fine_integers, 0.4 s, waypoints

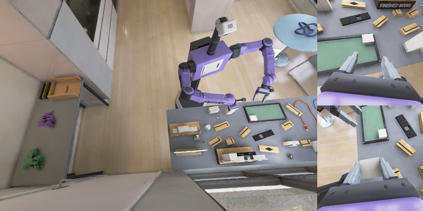R 507 72 199, 14 59 -80, 97 -23 0, 55. L 527 326 139, 55 -38 -75, -58 -82 0, 69. Base. Camera 741 -630 1347, -39 5 -92, 33 94 -9
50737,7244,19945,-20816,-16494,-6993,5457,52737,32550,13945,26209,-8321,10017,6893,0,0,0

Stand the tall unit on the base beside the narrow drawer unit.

49334,3896,28780,-21659,-15553,-7341,4451,52664,32541,13992,26208,-8325,10032,6893,1,0,4
